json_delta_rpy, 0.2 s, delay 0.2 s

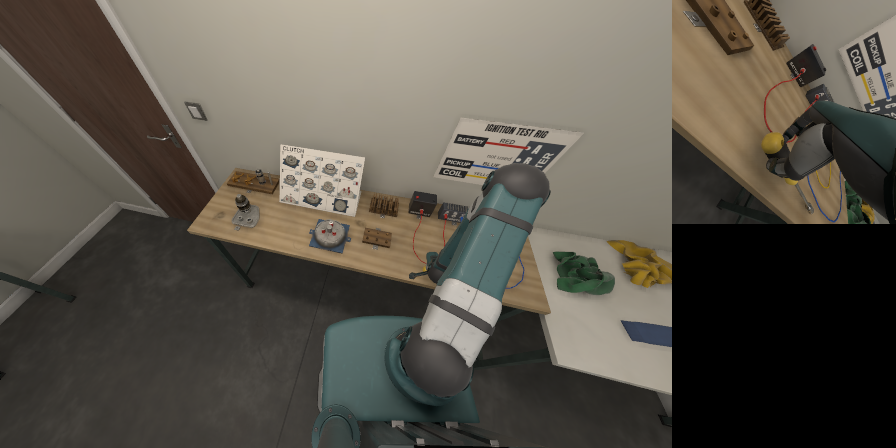R 412 -212 59, -5 -24 -97, 97 -23 0, 16, tips 15 25 124, 15 68 125, 6 43 67. Base. Head 1 54. Camera 13 174 925, 59 1 -81, 2 -100 0

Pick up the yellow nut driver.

{"arm": {"position": {"x": -0.4, "y": 0.2, "z": 31.7}, "grip": 0.01, "middle": {"middle_x": 0.1, "middle_y": 1.0, "middle_z": -0.8}}}
